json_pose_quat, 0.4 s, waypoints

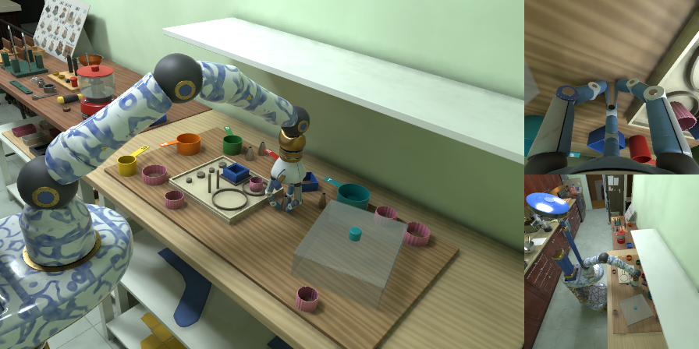R 575 -214 889, 0 0 -100, 18 98 0, 19, tips 0 -17 146, 15 8 146, -15 9 147. Base. Camera -218 -804 1585, 65 55 -52, 68 -73 6
{"arm": {"position": [0.575, -0.214, 0.889], "rotation": [0.002, -0.089, -0.996, -0.002], "gripper": 0.019, "thumb": [0.000, -0.017, 0.146], "index": [0.015, 0.008, 0.146], "middle": [-0.015, 0.009, 0.147]}, "base": [0.000, 0.000, 0.000]}

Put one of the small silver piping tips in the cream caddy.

{"arm": {"position": [0.574, -0.212, 0.901], "rotation": [0.002, -0.087, -0.996, -0.002], "gripper": 0.002, "thumb": [0.000, -0.008, 0.143], "index": [0.004, 0.002, 0.141], "middle": [-0.004, 0.002, 0.141]}}
